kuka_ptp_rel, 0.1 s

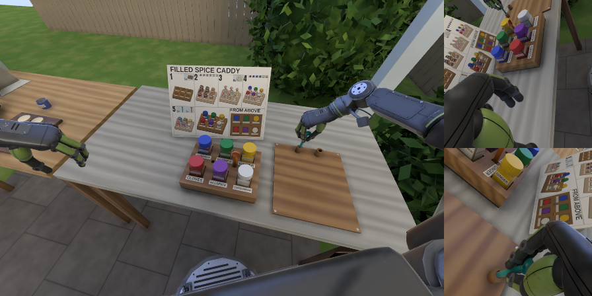R joints 82 68 -95 69 129 -68 -80, 484 -420 82, -1 0 -100, 35 94 0, 2, tips 15 35 124, 24 50 125, 6 53 125, -10 40 65, -21 39 58. L joints 75 76 -64 98 120 -83 -57, 412 332 211, -1 0 -100, -17 99 0, 61, tips 15 -9 125, 24 -85 126, 6 -85 125, -10 -40 66, -21 -39 60. Torso joints 450. Base. Head -11 50. Camera 99 -15 567, 63 -12 -77, -19 -98 0

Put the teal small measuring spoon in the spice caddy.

R: PTP_REL {A1 1.73, A2 0.50, A3 0.70, A4 2.49, A5 -1.28, A6 -0.73, A7 3.20}
R: GRIP(0.2)
R: SET_thumb({thumb_x 1.0, thumb_y 1.6, thumb_z 0.6})
R: SET_index({index_x -0.2, index_y -1.2, index_z 0.5})
R: SET_middle({middle_x 0.0, middle_y -1.3, middle_z 0.2})
R: SET_ring({ring_x 0.0, ring_y 0.0, ring_z -1.6})
L: GRIP(61.1)
